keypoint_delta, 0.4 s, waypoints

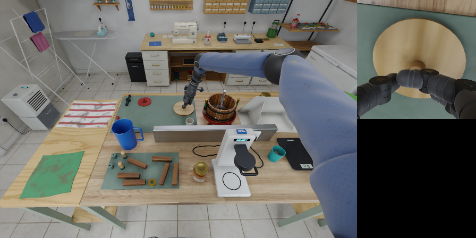R 48 730 864, -29 95 7, 5 9 -100, 18, tips 0 -32 177, 15 -13 156, -15 30 178. Base. Head 0 46. Camera 807, 0 72 69, 100 0 0

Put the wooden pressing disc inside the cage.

R500534502500500504501500495t500500500i500500499m500500500 B500500500
